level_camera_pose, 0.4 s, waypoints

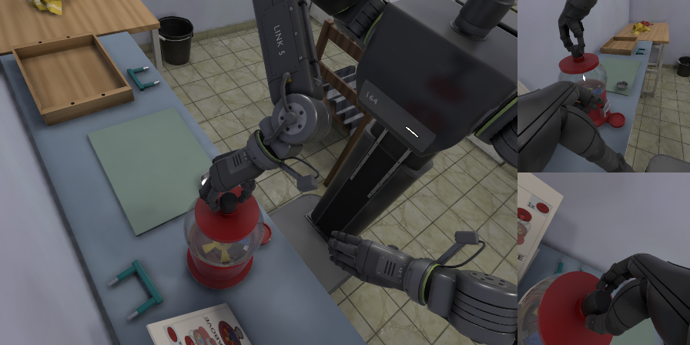R 18 464 267, 0 100 0, -96 0 -28, 34, tips 12 14 104, 19 61 105, 5 62 105, -9 36 48, -18 35 43. L 267 487 212, 12 82 56, 98 1 -22, 81, tips 13 10 103, 18 -89 104, 3 -90 105, -11 -90 102, -24 -88 86. Base. Camera 1528, 13 80 58, 99 -16 0
R505616317500600500404500472034t500500500i500500500m500500500r500500500l500500500 L567622303512582556598501478081t500500500i500500500m500500500r500500500l500500500 B500500500

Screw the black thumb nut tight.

R505616317500600500467500406037t500499500i500503500m501502500r500499507l501499504 L566622303512582556598500478081
